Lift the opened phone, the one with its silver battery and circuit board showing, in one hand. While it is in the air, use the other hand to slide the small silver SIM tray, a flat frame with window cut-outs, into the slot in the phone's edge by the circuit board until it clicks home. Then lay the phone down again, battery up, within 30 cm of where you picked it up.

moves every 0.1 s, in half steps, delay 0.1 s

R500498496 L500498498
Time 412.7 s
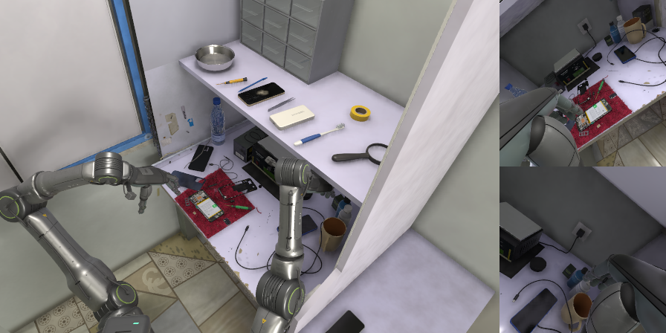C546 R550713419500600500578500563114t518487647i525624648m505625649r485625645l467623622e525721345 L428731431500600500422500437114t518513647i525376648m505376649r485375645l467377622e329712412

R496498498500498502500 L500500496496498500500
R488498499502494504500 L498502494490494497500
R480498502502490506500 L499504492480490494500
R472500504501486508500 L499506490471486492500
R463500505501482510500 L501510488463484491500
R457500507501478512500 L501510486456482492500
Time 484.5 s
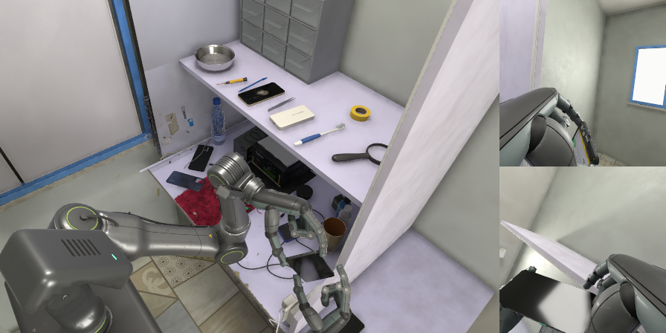C546 R545690343476454585590457502060t518503648i518609649m508552588r488547578l474547571e481780259 L531661341531559426411545499045t518486648i518402649m508446574r488449567l474450561e488726386

R504510455
R507516444
R509520444
R508516456
hold
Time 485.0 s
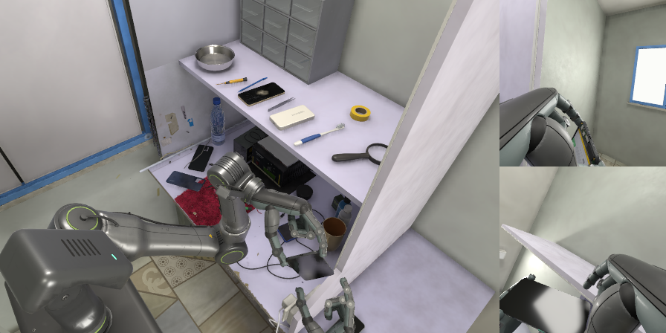C546 R547692334476454585590457502060t518503648i518609649m508552588r488547578l474547571e484780246 L531661341531559426411545499045t518486648i518402649m508446574r488449567l474450561e488726386

hold
hold
hold
hold
L489498508
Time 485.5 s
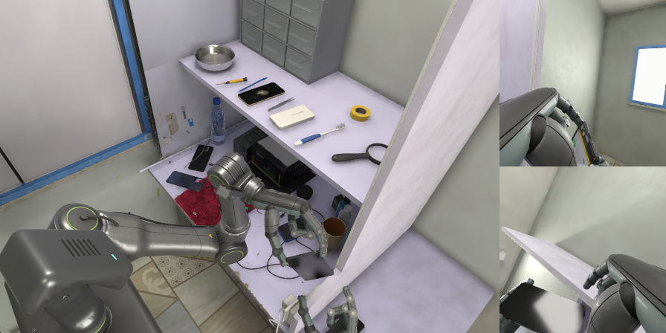C546 R547694331476454585590457502060t518503648i518609649m508552588r488547578l474547571e485779241 L531661341531559426411545499045t518486648i518402649m508446574r488449567l474450561e488726386

L478500518
L464502532
L454502545
L444504554
L435506565
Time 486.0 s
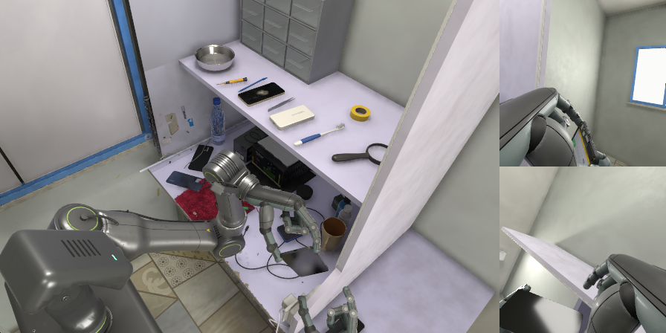C546 R547694331476454585590457502060t518503648i518609649m508552588r488547578l474547571e485779241 L527661344531559426411545499045t518486648i518402649m508446574r488449567l474450561e485726394

L427506574
L422508581500500500500
L431520589503494503500
L450534595506488506500
L474550600508480509500
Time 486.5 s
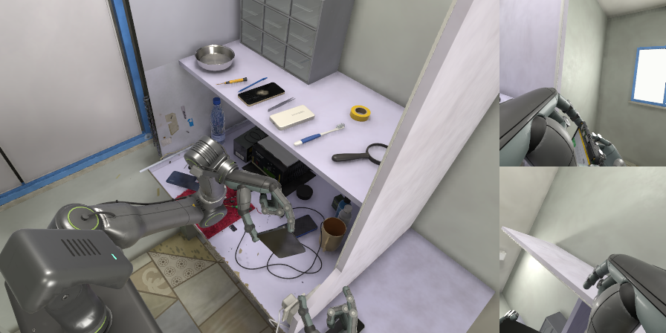C546 R547694331476454585590457502060t518503648i518609649m508552588r488547578l474547571e485779241 L514663359532560426411545498045t518486648i518402649m508446574r488449567l474450561e467725422

L493562602511474511500
R499498499 L500570600514470514500
L501572599515470516500
L498572599517470517500
L493572599518470519500
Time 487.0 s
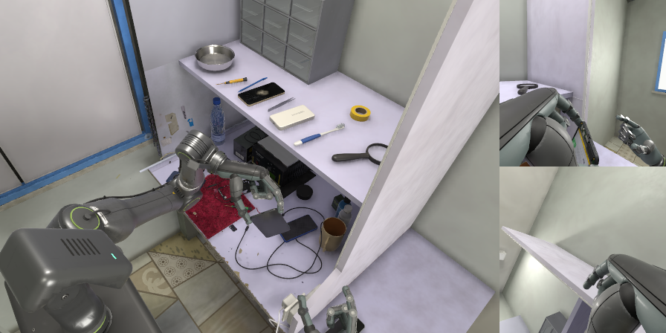C546 R547694331476454585590457502060t518503648i518609649m508552588r488547578l474547571e485779241 L512675379538567437409539486045t518486648i518402649m508446574r488449567l474450561e446728436

L487572599518470519500
L481572599520470517500
L474572597519472520500
L470572596519472520500
L464570596518472522500
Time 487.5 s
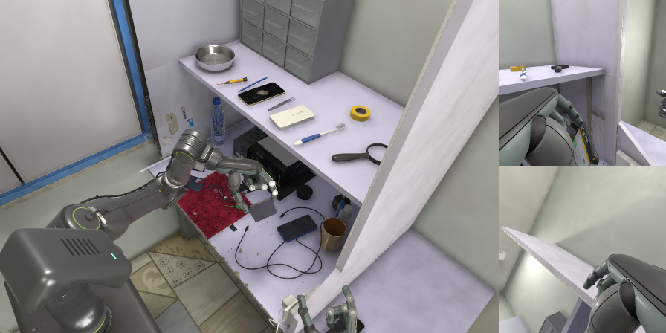C546 R547694331476454585590457502060t518503648i518609649m508552588r488547578l474547571e485779241 L510690399540578453409530472045t518486648i518402649m508446574r488449567l474450561e431731441

L460570594518474522500
L453566593519474523500
L449566591519474523500
L443564588521476524500
L441562588521476524500
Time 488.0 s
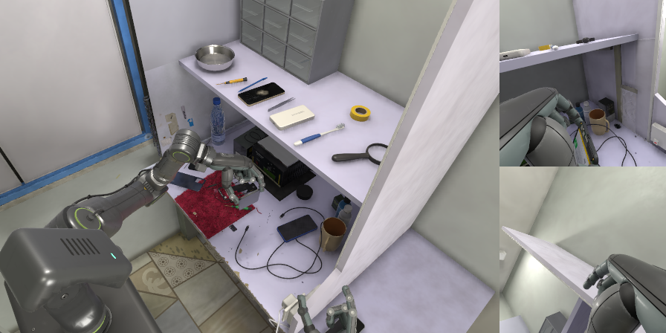C546 R547694331476454585590457502060t518503648i518609649m508552588r488547578l474547571e485779241 L503705419535588469411521459045t518486648i518402649m508446574r488449567l474450561e415732445

L435560585519476526500
L431558584519476526500
L427554582518478527500
L424552579519478529500
L418548576519478529500
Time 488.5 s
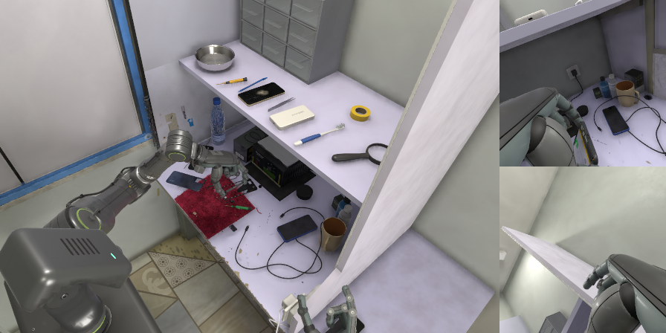C546 R547694332476454585590457502060t518503648i518609649m508552588r488547578l474547571e485779241 L490717437523596485416512447045t518486648i518402649m508446574r488449567l474450561e399731447

L417544572519480529500
L418544565518482527500
L428542555515484524500
L448550539511488517500
L470556521
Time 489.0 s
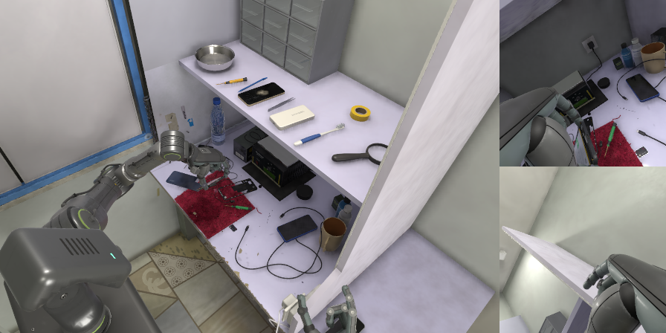C546 R547693332476454585590457502060t518503648i518609649m508552588r488547578l474547571e485779241 L474727452507600498422504437045t518486648i518402649m508446574r488449567l474450561e385729447

L487554507
L494548500
L497530497
L500516497
L500504497
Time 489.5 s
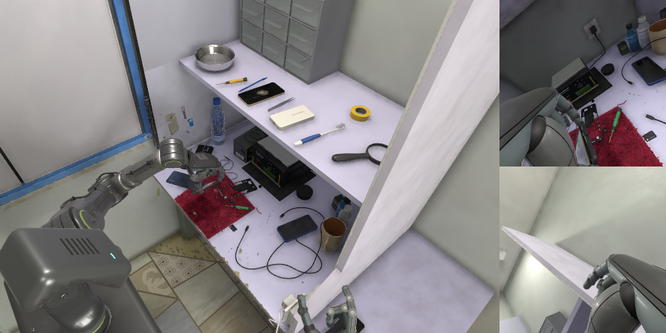C546 R547694332476454585590457502060t518503648i518609649m508552588r488547578l474547571e485779241 L470737455503600501424503435045t518486648i518402649m508446574r488449567l474450561e381735442

L500500497501500501500
hold
hold
L504504490
L510512485
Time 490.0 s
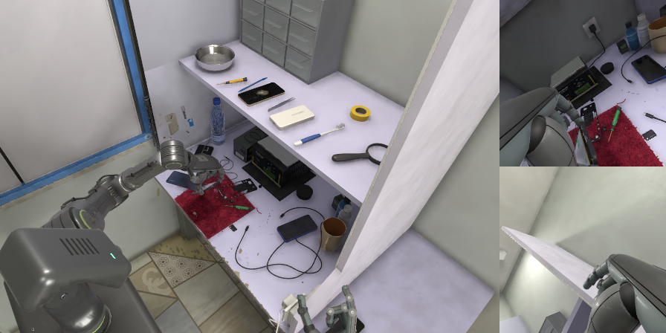C546 R547694332476454585590457502060t518503648i518609649m508552588r488547578l474547571e485779241 L470739455502600501424503435045t518486648i518402649m508446574r488449567l474450561e381737441

L517524478
L523534472501500501500
L526540466
L527542465
L525538468
